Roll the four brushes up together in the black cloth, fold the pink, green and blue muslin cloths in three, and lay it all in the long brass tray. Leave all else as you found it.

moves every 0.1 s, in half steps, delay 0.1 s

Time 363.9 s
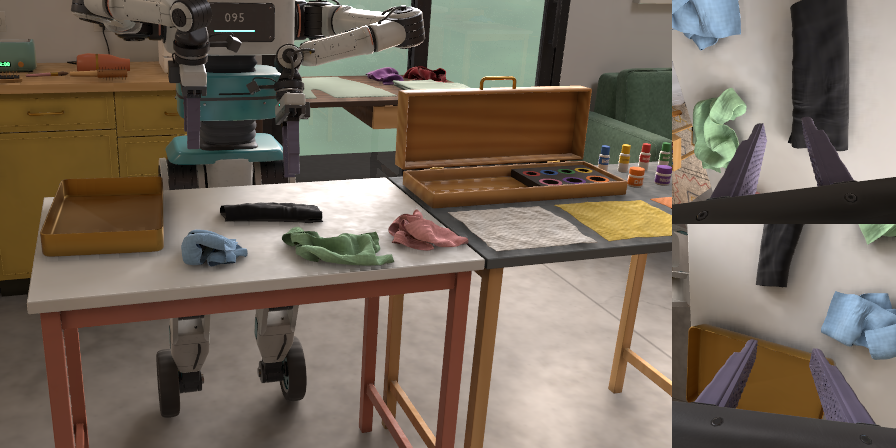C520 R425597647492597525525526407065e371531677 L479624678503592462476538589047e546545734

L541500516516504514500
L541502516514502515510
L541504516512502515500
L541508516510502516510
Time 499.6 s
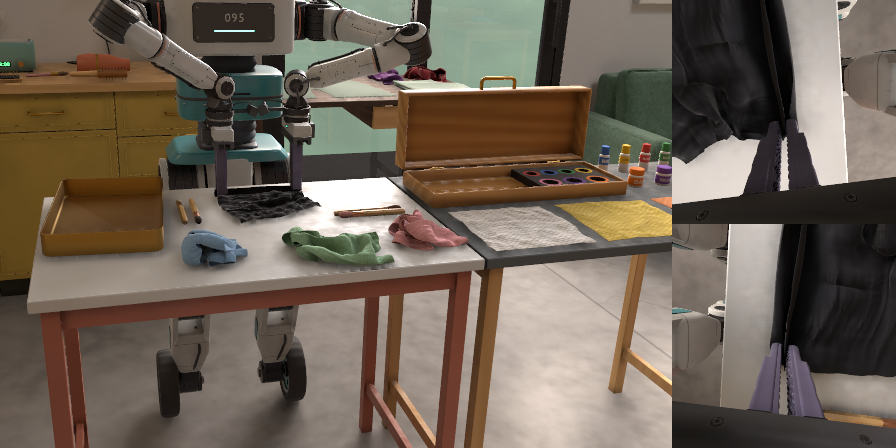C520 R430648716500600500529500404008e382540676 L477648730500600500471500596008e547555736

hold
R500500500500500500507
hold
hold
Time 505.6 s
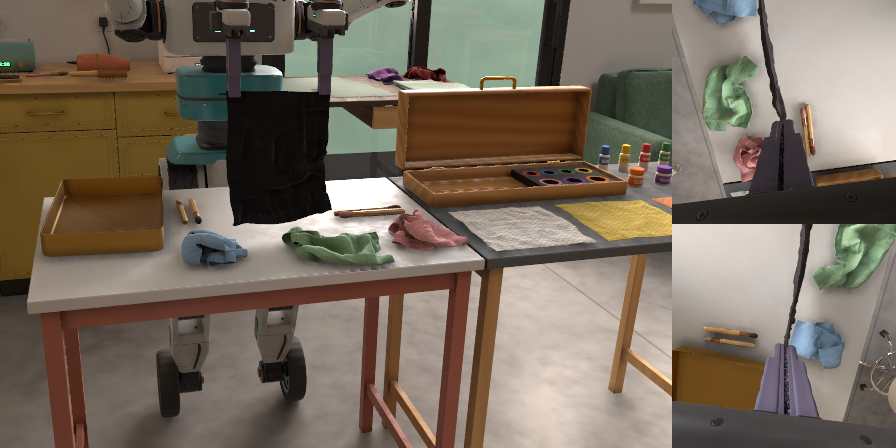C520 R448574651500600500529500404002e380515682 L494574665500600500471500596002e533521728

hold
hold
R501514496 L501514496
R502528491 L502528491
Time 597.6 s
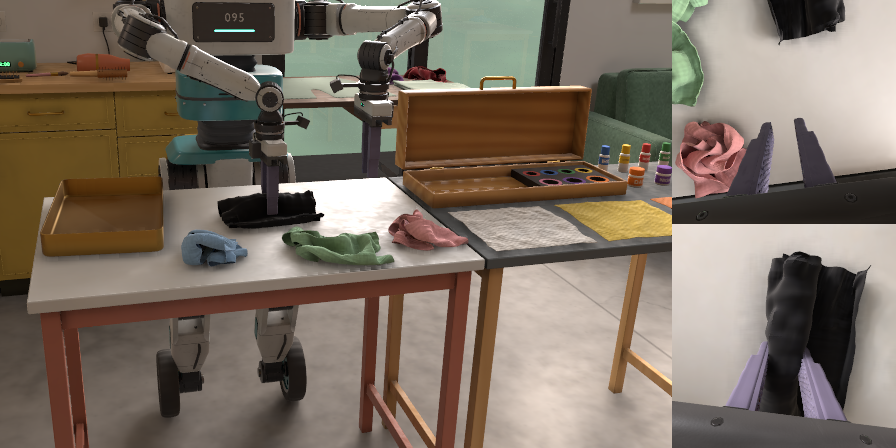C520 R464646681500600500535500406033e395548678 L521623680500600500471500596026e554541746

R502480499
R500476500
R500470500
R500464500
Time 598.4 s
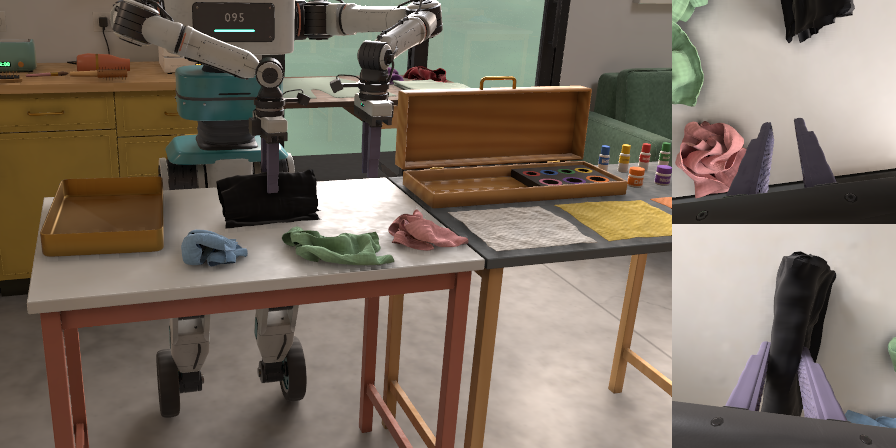C520 R464631682500600500535499406033e392540678 L521623680500600500471500596026e554541746

R500464500
R498474501
R498482501
hold
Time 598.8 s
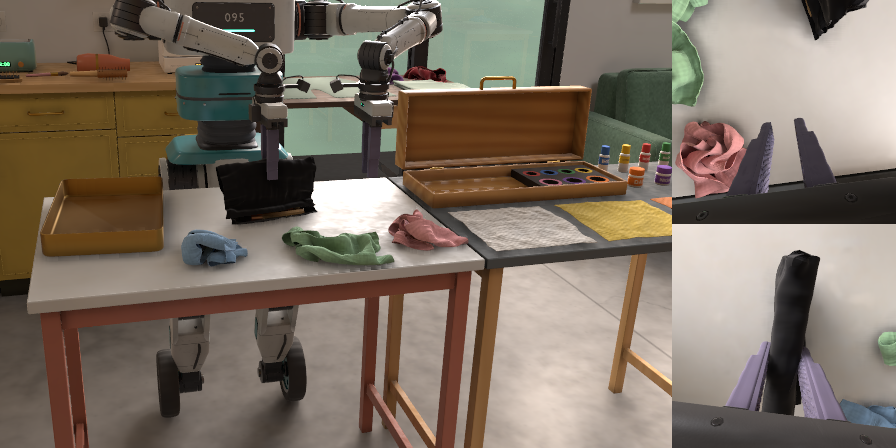C520 R463626682500600500535499406033e391537678 L521623680500600500471500596026e554541746

hold
R500500500
hold
hold
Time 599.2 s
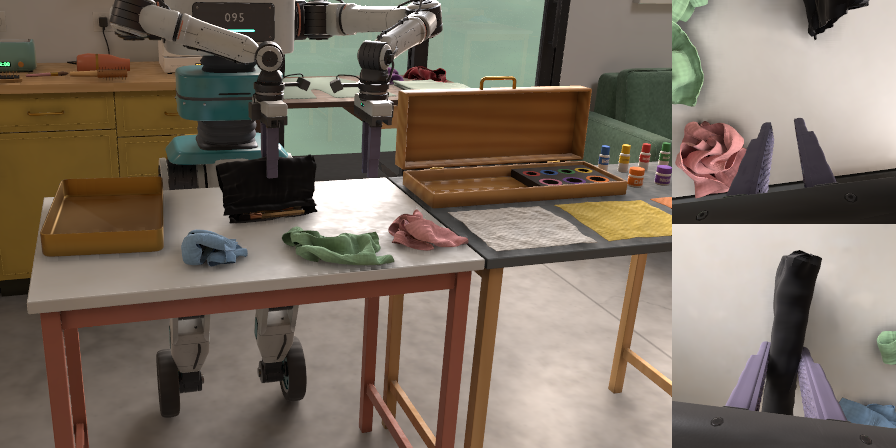C520 R463625682500600500535500406033e391537678 L521623680500600500471500596026e554541746

hold
hold
hold
hold
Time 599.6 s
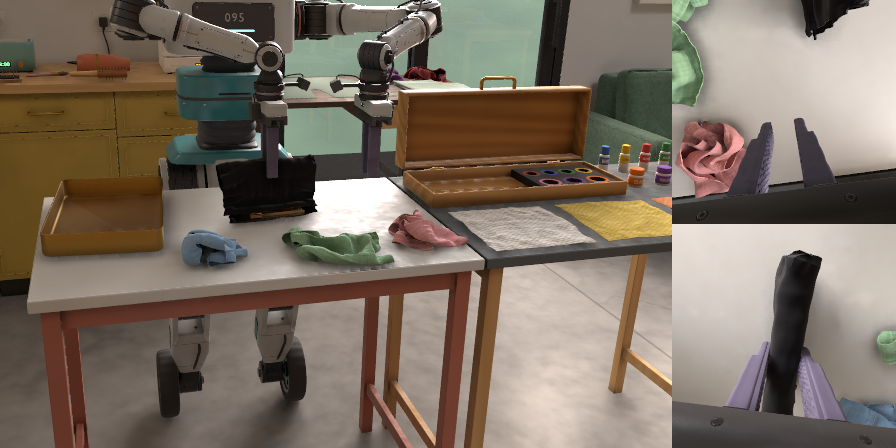C520 R464625682500600500535500406032e391537678 L521623680500600500471500596026e554541746

hold
hold
hold
hold
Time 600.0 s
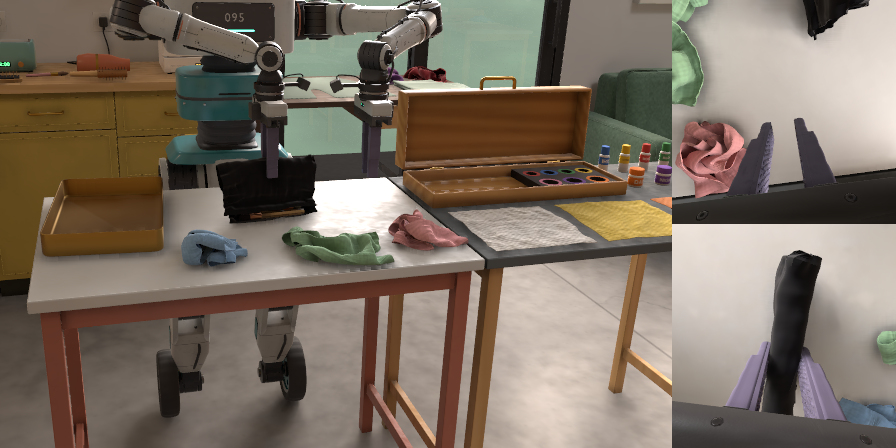C520 R464625682500600500535500406032e391537678 L521623680500600500471500596026e554541746

hold
hold
hold
hold
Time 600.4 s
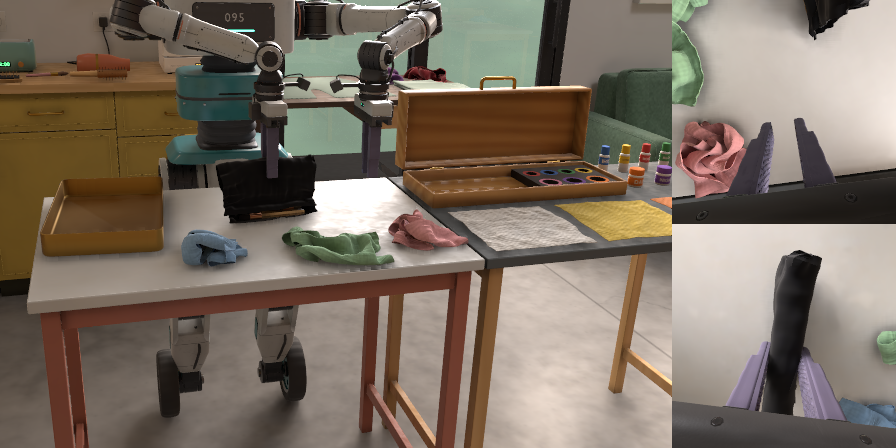C520 R464625682500600500535500406032e391537678 L521623680500600500471500596026e554541746

L479508514499500511514
L458514528500498523528
L453516533501498527500
L456514528500498525529e513510526
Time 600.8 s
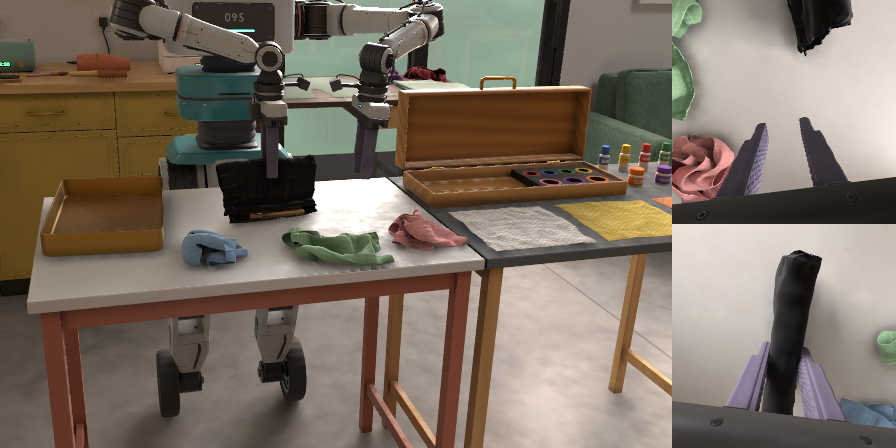C520 R464625682500600500535500406032e391537678 L514625684487599500471496596055e557544750

Re502494501 L459512525500498525500
L464510522501498527514
L470510518499498527500
L473510515498496525514
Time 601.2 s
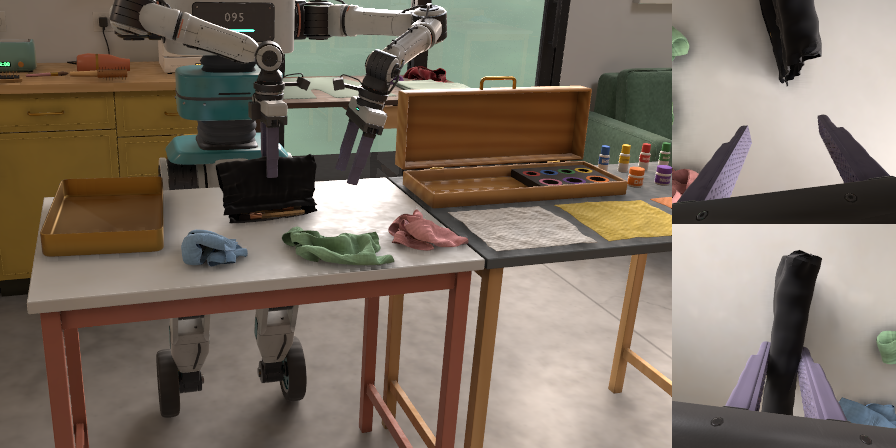C520 R464625682500600500535500406032e391536678 L506628689468595500470490595082e559546756

L478506512500498525500
L483506513501498527514
L489504507501498527500
L493502504500498523500
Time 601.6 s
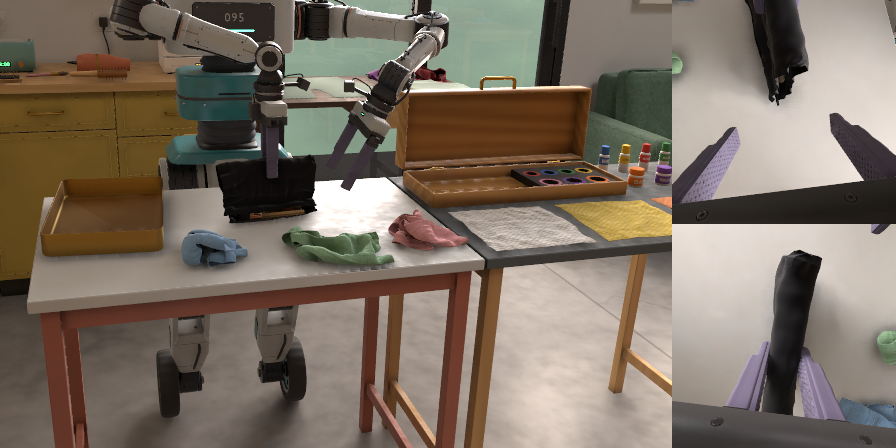C520 R464625682500600500535500406032e391536678 L502629692449586499471484594110e561551760

L496500501500498515500
hold
hold
R498500509
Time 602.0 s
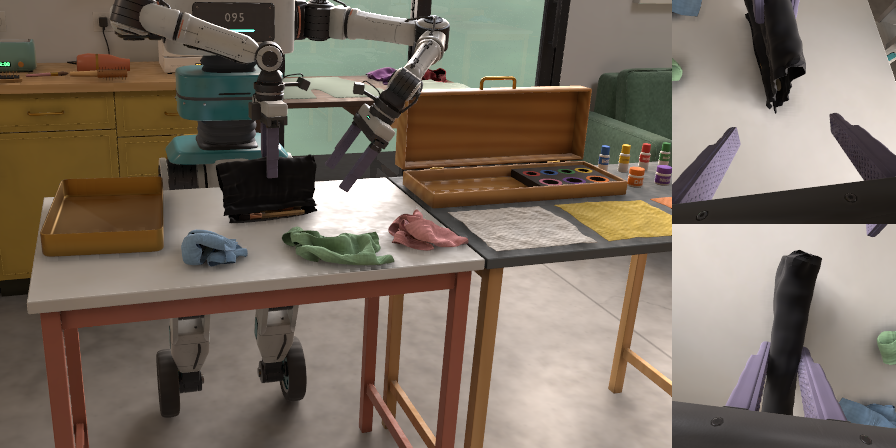C520 R463625682500600500535500406032e391536678 L502629692445583499472482594110e561552762

R494502518
R494504522
R494506522
R494508522
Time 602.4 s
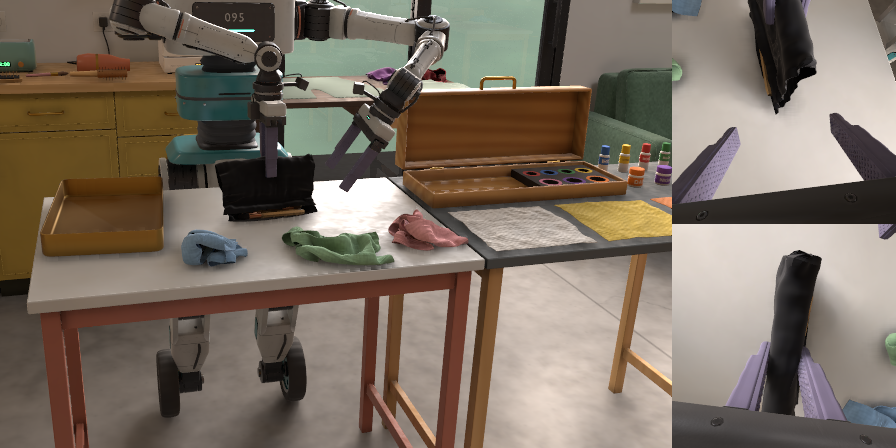C520 R462626686500600500535499406032e391536678 L502629692445584499472482594110e561552762

R494508522
R494510522
R494512522
R492516523
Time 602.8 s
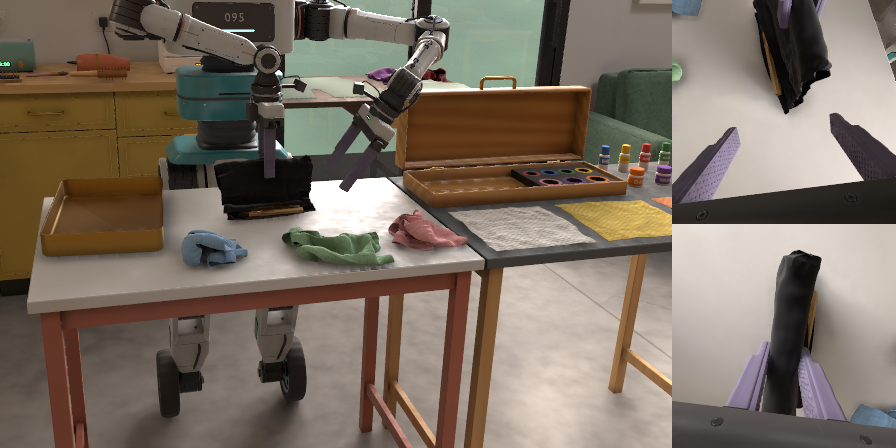C520 R461629691500600500535499406032e391536678 L502629692445584499472482594110e561552762

R492520523
R494522522
R495522520
R494522518
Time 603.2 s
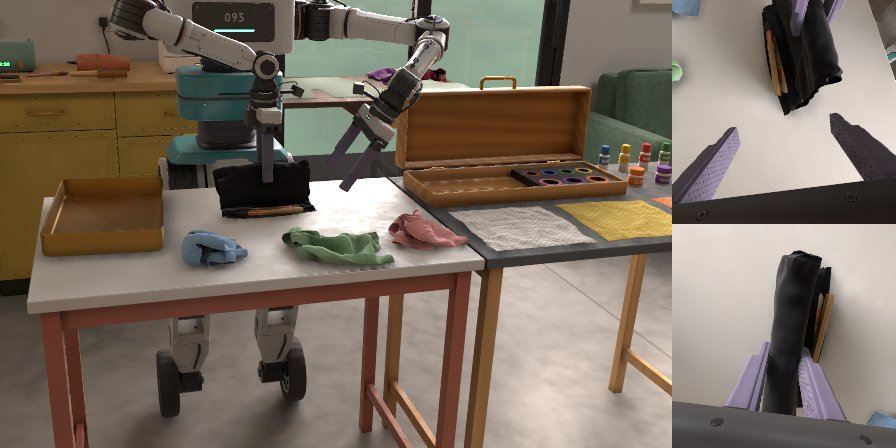C520 R459633696500600500535500406032e392538678 L502629692445584499472483594110e561552762

R494522516
R495524514
R495526514
R497524511
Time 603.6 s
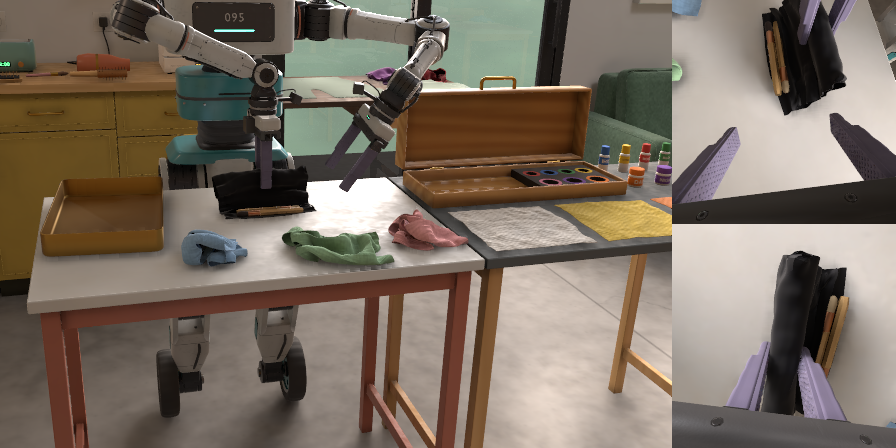C520 R458639700500600500535500406032e393541678 L502629692445584499472483594110e561552762

R497522511
R498522507
R499522504
R499522502
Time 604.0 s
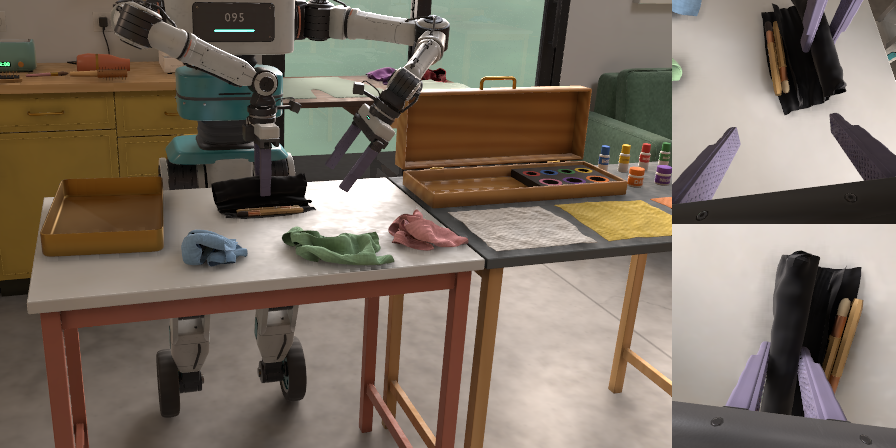C520 R458644701500600500535500406032e394544678 L502629692445584499472483594110e561552762

R499522502
R499520504
R501516504
R500512500
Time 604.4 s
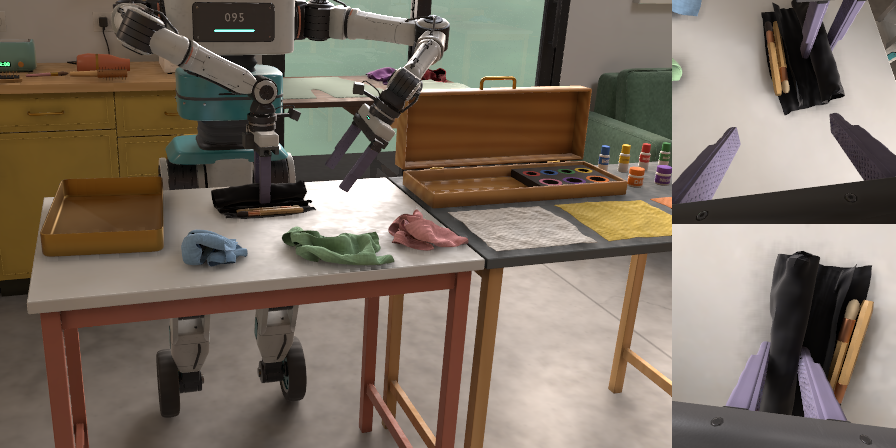C520 R458648702500600500535500406032e395546678 L502629692445584499472483594110e561552762

R500508500
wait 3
R498500501500500500503
hold
R500500500
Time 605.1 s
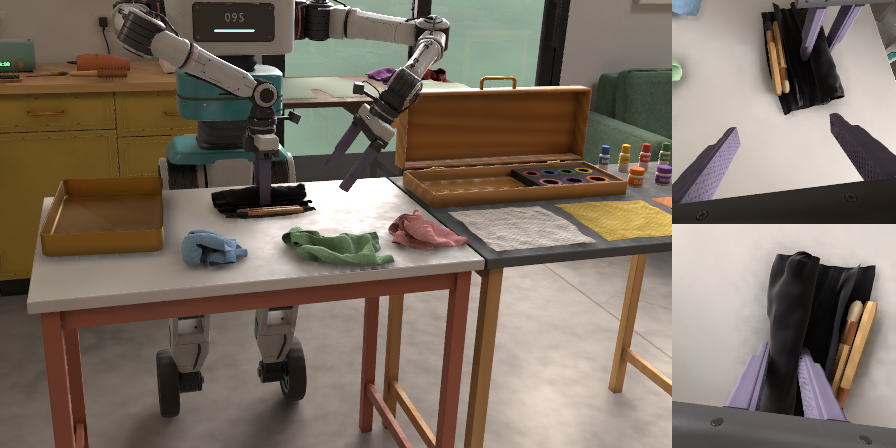C520 R457649702500600500535500406032e395547678 L502629692445584499472483594110e561552762

hold
hold
hold
hold
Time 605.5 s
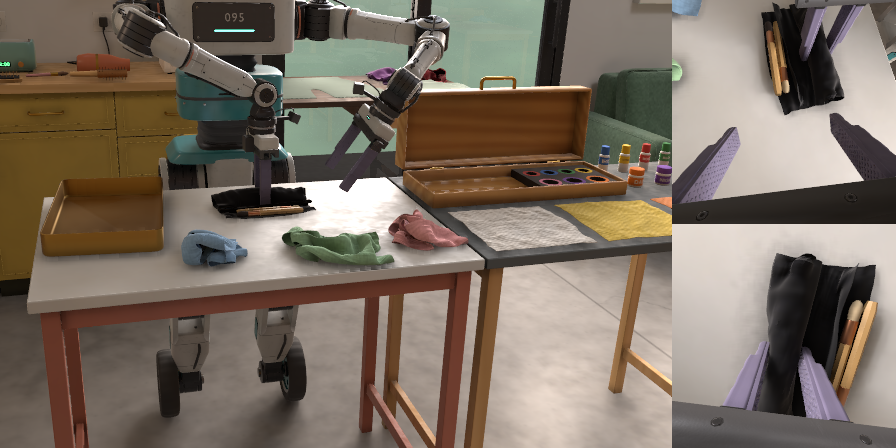C520 R458649702500600500535500406035e395547678 L502629692445584499472483594110e561552762

hold
R500500500500500500508
hold
hold
hold
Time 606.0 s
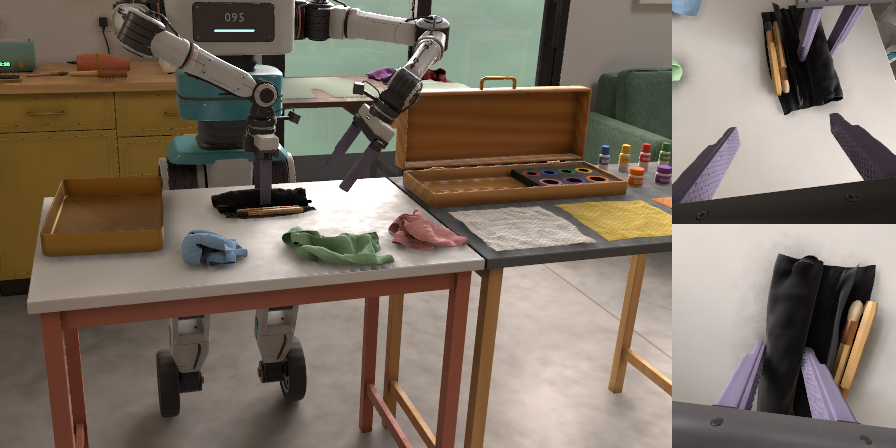C520 R458649702500600500535500406043e395547678 L502629692445584499472483594110e561552762

R500494500
R500484500
R500472500
R500460500
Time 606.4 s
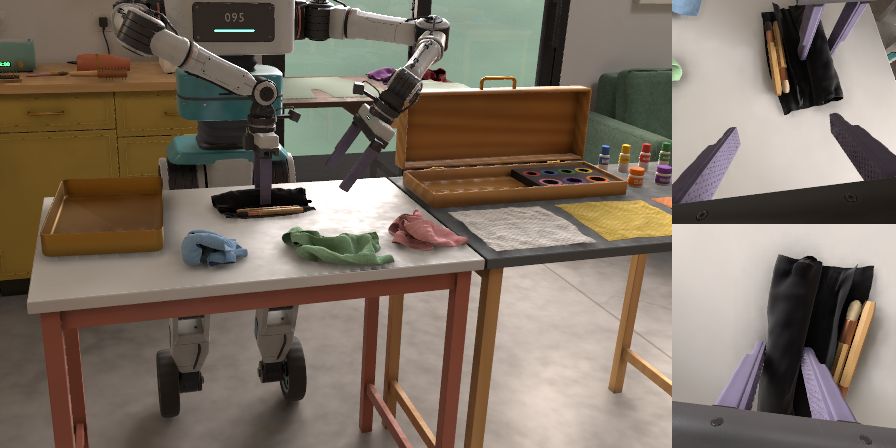C520 R458647702500600500535500406043e394545678 L502629692445584499472482594110e561552762

R500456500e496468501
R500460500
R494470493500502500495 L497502503500502494480
R481482482500504500500 L491504506501502481500
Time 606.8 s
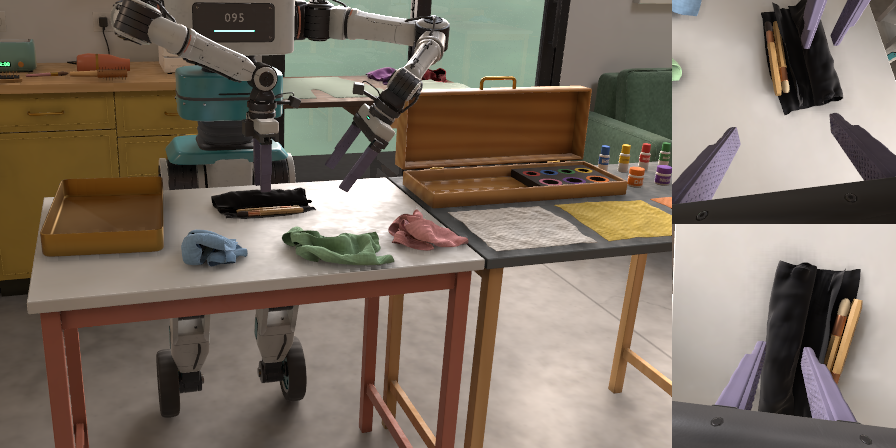C520 R458638702501600499535499406043e392539678 L502629692446584499472483594110e561552761

R465490470501504502490 L482508509502504470460
R451490455501504502500 L472510512502504468500
R447492448500506500494 L466512513502504468460
R451496449500506500500 L468514513502504468460
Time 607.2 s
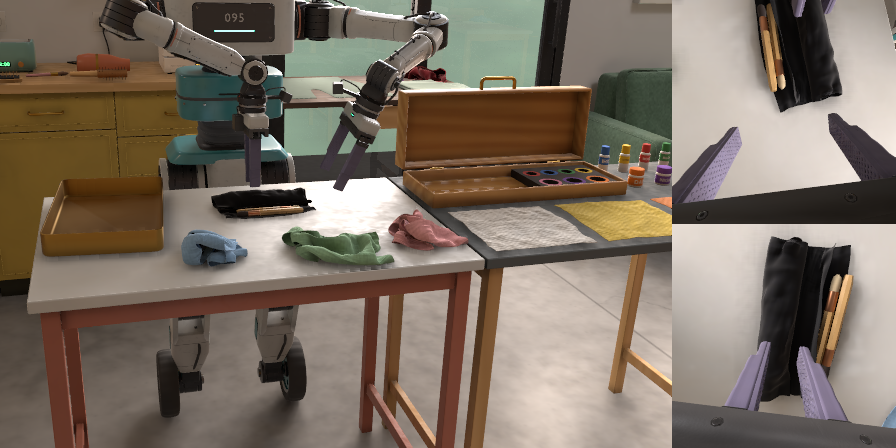C520 R447635693500600500531500405027e381537676 L496631695467594502471488595074e559549754

R461502454502504499500 L470518510501504473466
R473508460502502501500 L470522506500502477500
R480516464503500503495 L470526504503502481460e467492445
R483522467505500503500 L469528502504502482500
